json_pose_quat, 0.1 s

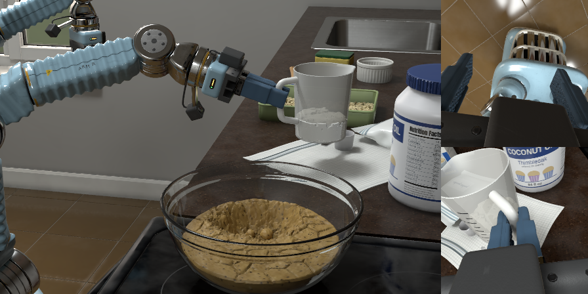R 485 -498 1048, 69 -65 -31, -70 -71 -6, 11. L 425 203 933, 0 0 -100, 0 -100 0, 94. Camera -200 -1413 1380, 50 80 -35, 85 -53 -1
{"right": {"position": [0.485, -0.498, 1.048], "rotation": [0.201, 0.742, -0.321, 0.553], "gripper": 0.011}, "left": {"position": [0.425, 0.203, 0.933], "rotation": [0.001, -1.000, 0.000, 0.001], "gripper": 0.094}}

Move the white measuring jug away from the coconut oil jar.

{"right": {"position": [0.461, -0.460, 1.044], "rotation": [0.248, 0.708, -0.390, 0.534], "gripper": 0.000}, "left": {"position": [0.425, 0.203, 0.932], "rotation": [0.000, -1.000, 0.000, 0.001]}}
